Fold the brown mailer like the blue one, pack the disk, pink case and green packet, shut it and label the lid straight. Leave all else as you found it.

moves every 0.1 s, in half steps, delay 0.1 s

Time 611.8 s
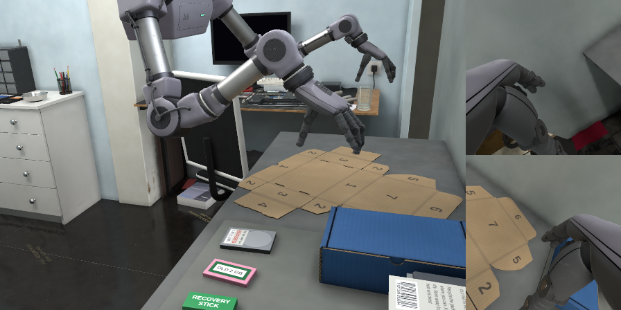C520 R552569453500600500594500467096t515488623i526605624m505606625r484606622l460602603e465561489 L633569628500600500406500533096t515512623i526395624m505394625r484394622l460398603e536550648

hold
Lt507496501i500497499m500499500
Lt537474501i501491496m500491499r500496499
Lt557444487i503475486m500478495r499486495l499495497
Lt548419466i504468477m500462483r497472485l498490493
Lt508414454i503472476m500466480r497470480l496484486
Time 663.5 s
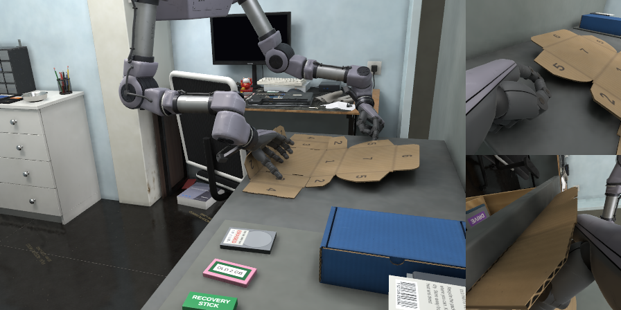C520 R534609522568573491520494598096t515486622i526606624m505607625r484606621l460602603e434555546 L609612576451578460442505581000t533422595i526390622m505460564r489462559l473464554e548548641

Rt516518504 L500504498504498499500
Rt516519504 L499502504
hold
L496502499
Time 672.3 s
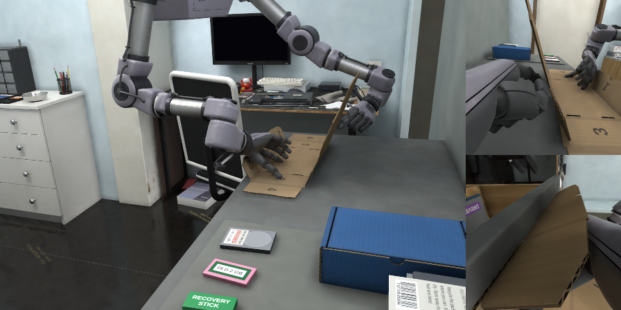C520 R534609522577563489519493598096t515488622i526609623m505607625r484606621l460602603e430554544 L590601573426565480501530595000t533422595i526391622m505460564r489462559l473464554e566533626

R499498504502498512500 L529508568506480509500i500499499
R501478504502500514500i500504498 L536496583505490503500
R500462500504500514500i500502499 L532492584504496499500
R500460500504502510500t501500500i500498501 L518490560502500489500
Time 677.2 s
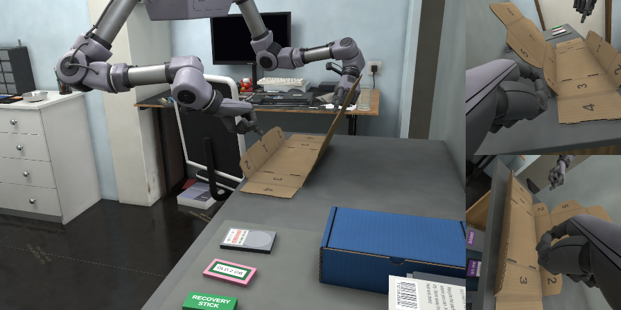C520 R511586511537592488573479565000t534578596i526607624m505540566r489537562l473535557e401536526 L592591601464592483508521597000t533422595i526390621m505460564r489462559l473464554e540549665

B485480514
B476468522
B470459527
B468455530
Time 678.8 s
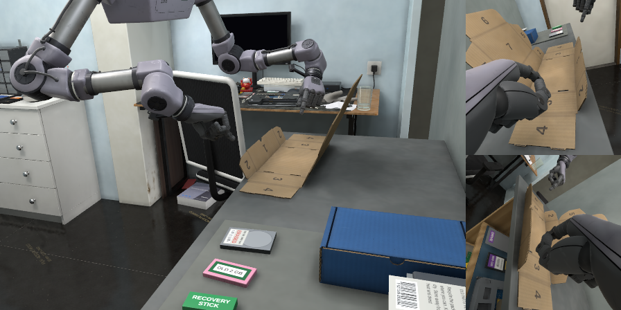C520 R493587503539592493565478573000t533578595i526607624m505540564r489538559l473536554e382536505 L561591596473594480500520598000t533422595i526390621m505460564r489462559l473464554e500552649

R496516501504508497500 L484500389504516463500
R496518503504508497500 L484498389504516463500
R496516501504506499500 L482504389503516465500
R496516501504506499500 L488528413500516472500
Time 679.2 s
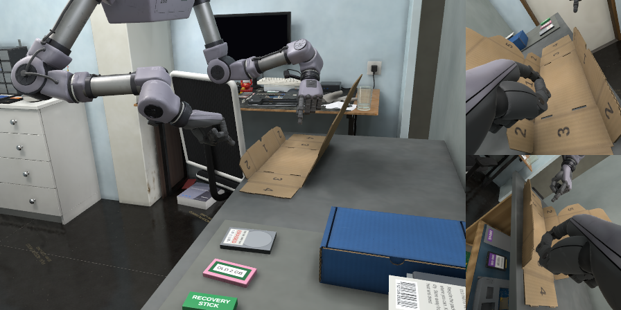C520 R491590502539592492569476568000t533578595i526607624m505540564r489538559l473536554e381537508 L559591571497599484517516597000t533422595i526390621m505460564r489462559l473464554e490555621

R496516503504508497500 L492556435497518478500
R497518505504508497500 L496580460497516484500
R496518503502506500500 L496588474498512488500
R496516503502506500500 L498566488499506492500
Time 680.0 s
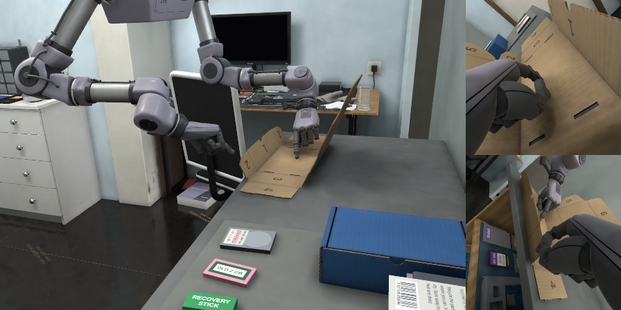C520 R490596503540591493574473561000t533578595i526607624m505540564r489538559l473536554e380538514 L558613558512598482533513593000t533422595i527387620m505460564r489462559l473464554e489553613

Li500502501
L494514501
Li500504502
Li499506503
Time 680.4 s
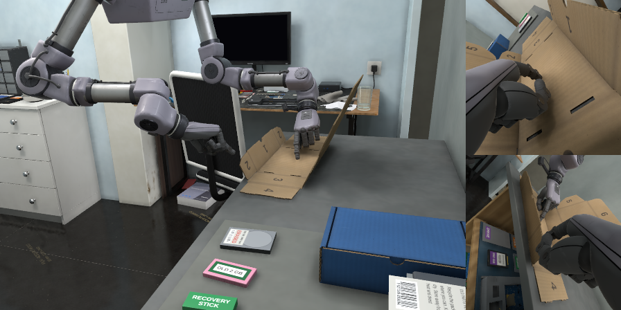C520 R490596504540591493575473561000t533578595i526607624m505540564r489538559l473536554e380538514 L558613558512597481532515593000t533422595i527384618m505460564r489462559l473464554e489553613

hold
R495498497 Li499507504
Li499509504
Li499511505
Li499511505
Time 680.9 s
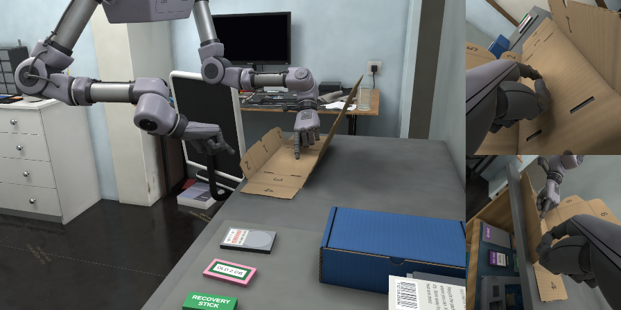C520 R490596503540591493575473561000t533578595i526607624m505540564r489538559l473536554e379538513 L558613558512597480532515593000t533422595i527385619m505460564r489462559l473464554e489553613

Li499512505
hold
R503512493 Li499512504
R510536484 Li499512504
R516552483 Li499512504
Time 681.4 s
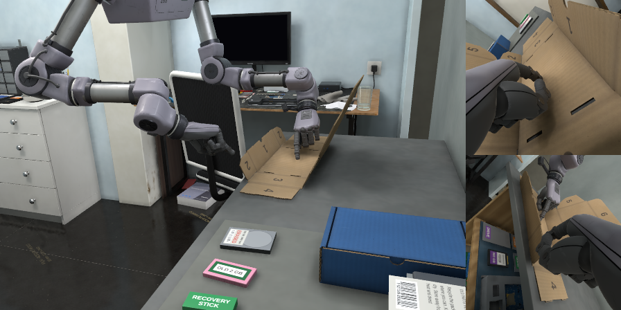C520 R491598502540591492574473561000t533578595i526607624m505540564r489538559l473536554e382539513 L558613557511597480532516593000t533422595i527386620m505460564r489462559l473464554e489553613

R515556492 Li499514505
R514556498 Li499515505
R512556500
R510542500 Li498516505
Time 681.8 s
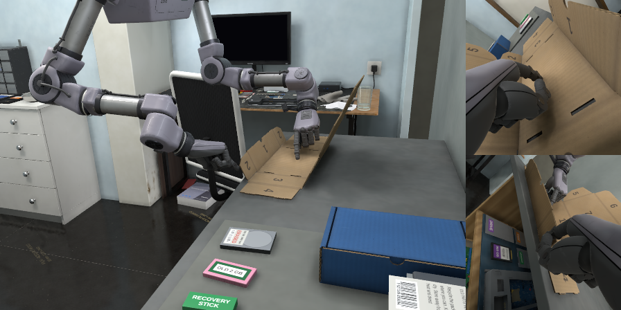C520 R494610500540591493574473561000t533578595i526607624m505540564r489538559l473536554e389545517 L558613557511597480532516593000t533422595i527386620m505460564r489462559l473464554e489553613

R504520499
Li498517505
R498500500i500503498 Li498518505
Ri500503498 Li498518505
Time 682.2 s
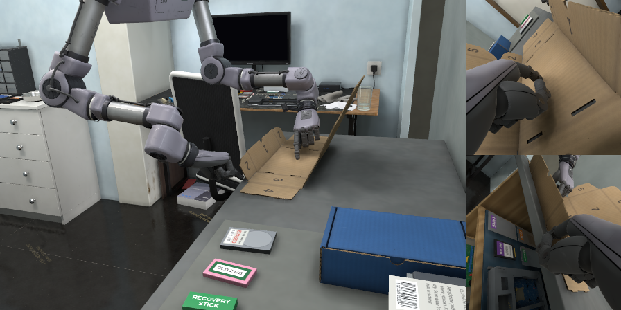C520 R495614500540591493574473561000t533578595i526607624m505540564r489538559l473536554e391546518 L558613557511597479532516593000t533422595i527388620m505460564r489462559l473464554e489553613

Ri500504497 Li498519505
Ri501504496
R500502502 Li498519505
Ri501504496 Li498519505
Ri500501499
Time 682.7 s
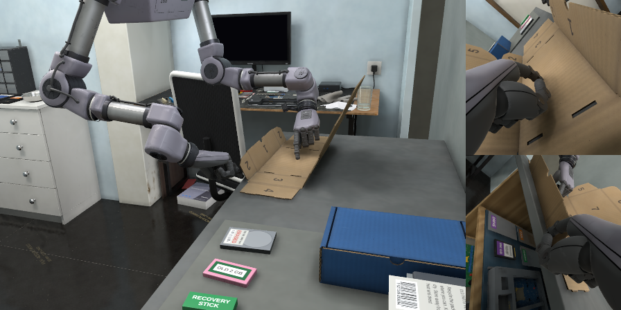C520 R496614500540591492574473561000t533578595i527611620m505540564r489538559l473536554e391547518 L558613557511597479532516593000t533422595i527388621m505460564r489462559l473464554e489553613

Ri500499501 Li498520505
hold
R502500500
R518492489505498503500 Li498520505
R539486478507498505500
R553482477509496507500 Li498521505
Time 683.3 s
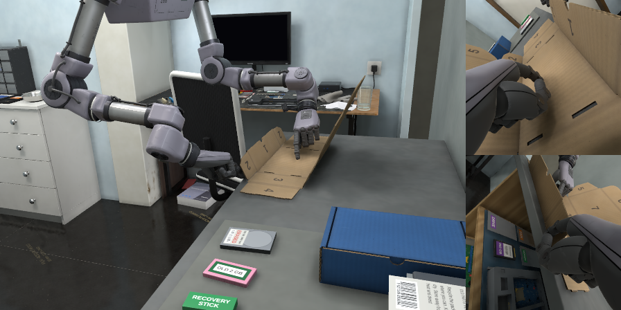C520 R498613499539592495574473561000t533578595i526610621m505540564r489538559l473536554e396548515 L558613557511597479532516593000t533422595i527389621m505460564r489462559l473464554e489553613

R555484489511494508500
R559484503514490510500
R557484515514488512500
R551484526516486512500
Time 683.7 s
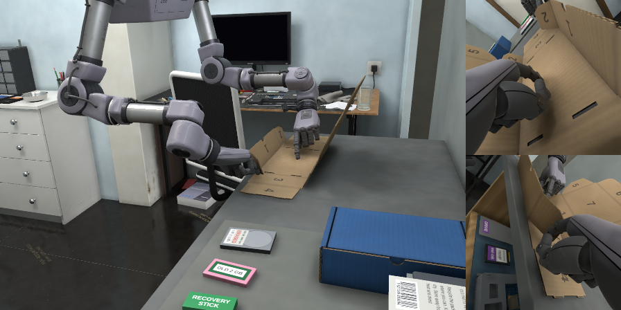C520 R510610497533594505572472563000t533578595i526609621m505540564r489538559l473536554e411553513 L558613557511597479532516593000t533422595i526390621m505460564r489462559l473464554e489553613

R542486538518482513500i500501500
R534490545517482516500
R524496551513484516500i500502500
R515502556511486518500i500503499
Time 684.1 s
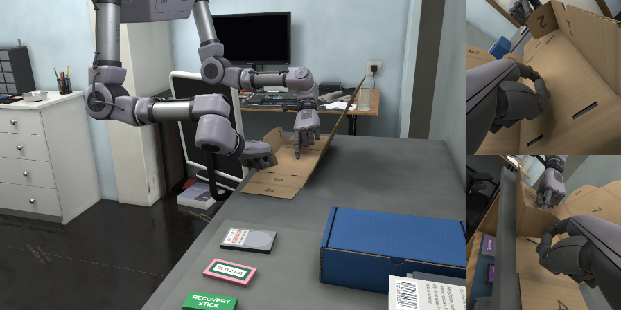C520 R519607506521596519567472568000t533578595i526608622m505540564r489538559l473536554e426556516 L558613557511597479532516593000t533422595i526390621m505460564r489462559l473464554e489553613

R505508554511486518500 Li498520505
R493512548509486517500
R488514538506486515500i500502499
R488510524504490510500
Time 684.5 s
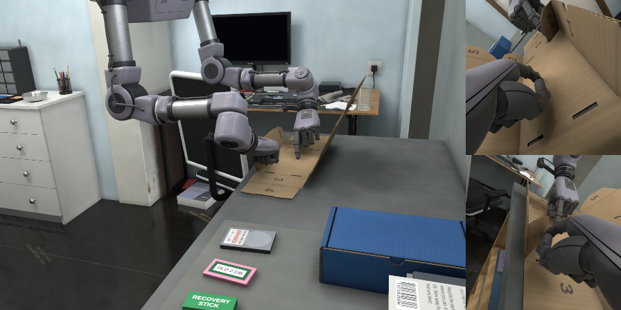C520 R519609517507596527563475573000t533578595i526611621m505540564r489538559l473536554e434557522 L558613557511597479532516593000t533422595i526390621m505460564r489462559l473464554e489553613

R495504509i500501500
hold
hold
hold
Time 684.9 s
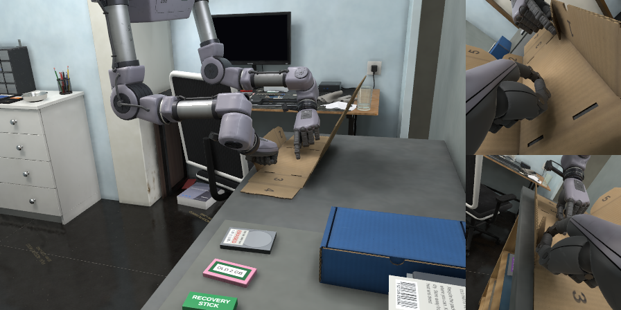C520 R518610519503596528562476575000t533578595i527612621m505540564r489538559l473536554e434557523 L558613557511597479532517593000t533422595i526391621m505460564r489462559l473464554e489553613

hold
Li498519505
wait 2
R508488487501506504500 Li498518504
R516472471500512510500
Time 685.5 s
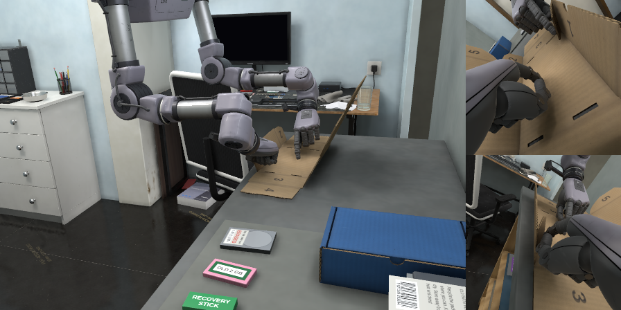C520 R519609518503596528563476574000t533578595i527612621m505540564r489538559l473536554e435557522 L558613557511597479532517593000t533422595i526391622m505460564r489462559l473464554e489553613

R516454463501516516500i500499500
R512442462503518520500
R508434458506520525500i500499500
R505436453508522527500 Li498517504
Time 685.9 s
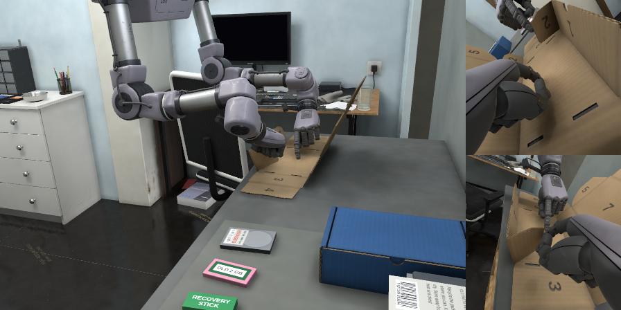C520 R522597509493595530575485564000t533578595i526610621m505540564r489538559l473536554e438555515 L558613557511597479532517593000t533422595i526391622m505460564r489462559l473464554e489553613

R502462437510526525500
R498496425511530520500
R497516417511530518500
R499524415511530517500
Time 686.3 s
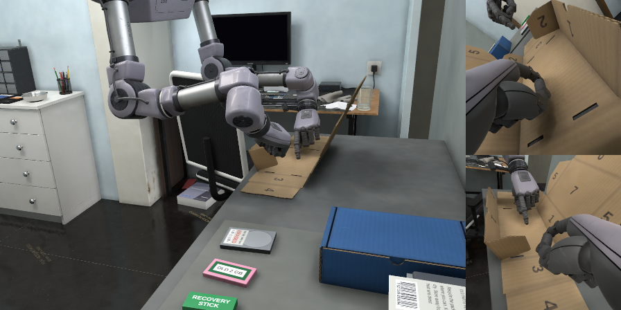C520 R522593494485590540588494546000t533578595i526610621m505540564r489538559l473536554e438551501 L558613557511597479532517593000t533422595i526391622m505460564r489462559l473464554e489553613

R508530420510528515500 Li498516504
R521536428508524513500
R546546444506518511500
R560554460506512509500
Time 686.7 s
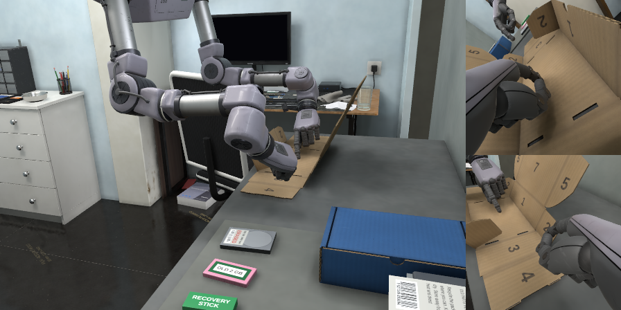C520 R527601479484585550596501530000t533578595i526610621m505540564r489538559l473536554e448546493 L558612557511597479532516593000t533422595i526391622m505460564r489462559l473464554e489553613

R557552491505508505500
R541542518503504504500 Li498516504
R525536541500504502500
R518530548 Li499515504
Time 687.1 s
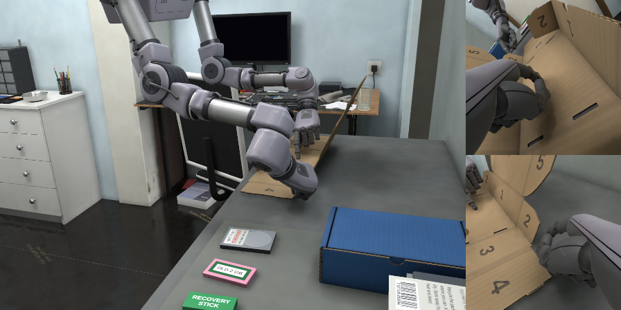C520 R537610481483583553597503525000t533578595i526610621m505540564r489538559l473536554e463542495 L558613557511597479532516593000t533422595i526391621m505460564r489462559l473464554e489553613

R505518534500502502500
hold
R498502500
hold
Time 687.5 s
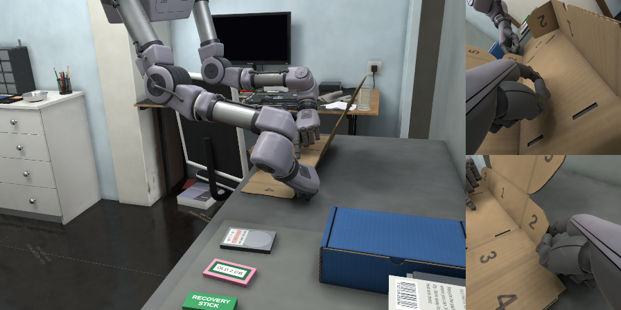C520 R538612485483583554597504524000t533578595i526610621m505540564r489538559l473536554e464543497 L558613557511597479532516593000t533422595i526390621m505460564r489462559l473464554e489553613

hold
R475492508
R452482516498500502500
R442482528496500503500
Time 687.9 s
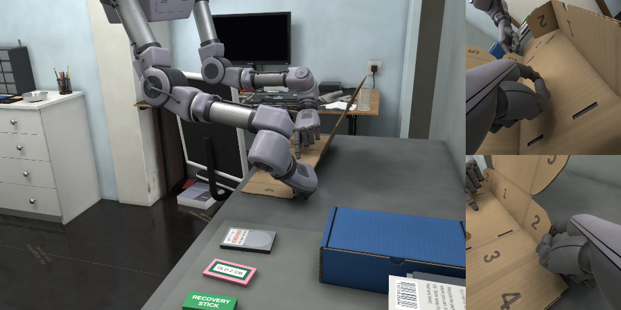C520 R533610487483583553597504524000t533578595i526610621m505540564r489538559l473536554e456547499 L558613557511597479532516593000t533422595i526390621m505460564r489462559l473464554e489553613

R453482538493502497500
R463484548491504493500
R473484557491504491500
R489486560490504489500
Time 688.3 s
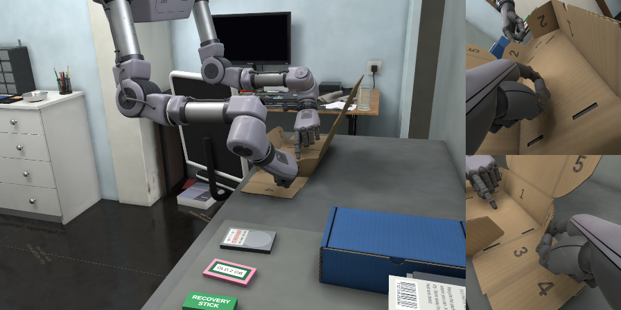C520 R526606496488587548598502522000t533578595i527611621m505540564r489538559l473536554e440553507 L558613557511597479532516593000t533422595i526390621m505460564r489462559l473464554e489553613

R502488561490504487500i500498501
R513494559492502487500
R525500555494500487500
R535508545494498489500 Li499515504
